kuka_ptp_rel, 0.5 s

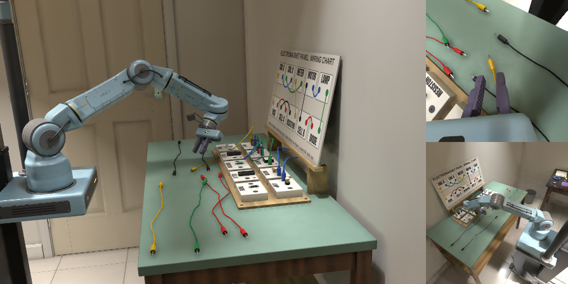R joints -31 61 -27 69 -40 114 -75, 577 96 869, -51 -53 -68, -72 69 1, 21. Torso joints 474. Base. Camera 468 -1476 1304, 10 96 -25, 99 -12 -6

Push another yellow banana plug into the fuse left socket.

PTP_REL {A1 -1.31, A2 1.46, A3 -0.24, A4 7.44, A5 -1.55, A6 -7.03, A7 2.64}
